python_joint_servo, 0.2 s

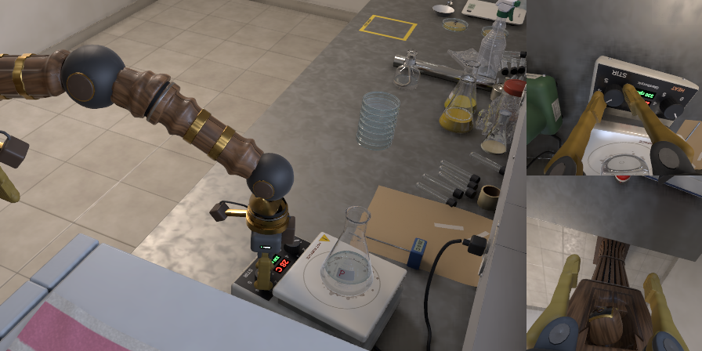R joints 135 4 76 91 135 82 -102, 362 54 1232, 0 0 -100, 0 -100 0, 100. L joints 108 14 3 45 -8 -61 -166, 624 359 978, 0 0 -100, -38 92 0, 29. Torso joints 476. Camera 893 -273 1716, -32 73 -61, 90 43 4
right.servo_j([2.364, 0.068, 1.318, 1.590, 2.351, 1.428, -1.782])
right.gripper.move(0.100)
left.servo_j([1.877, 0.238, 0.053, 0.783, -0.137, -1.073, -2.896])
left.gripper.move(0.029)
torso.move(0.476)

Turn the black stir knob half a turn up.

right.servo_j([2.365, 0.068, 1.318, 1.591, 2.352, 1.428, -1.781])
left.servo_j([1.882, 0.240, 0.053, 0.794, -0.136, -1.068, -2.895])
left.gripper.move(0.046)
